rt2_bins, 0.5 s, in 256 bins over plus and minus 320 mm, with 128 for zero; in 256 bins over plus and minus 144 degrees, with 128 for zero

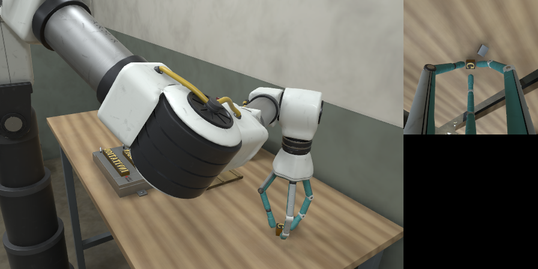R 487 -394 25, -1 0 -100, 32 -95 0, 34, tips 0 -23 200, 20 12 199, -20 12 199. Base. Camera -24 -812 529, 51 76 -40, 84 -54 3

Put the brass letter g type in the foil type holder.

0 128 128 128 128 128 128 247 128 132 127 124 126 127 132 126 127 128 128 128
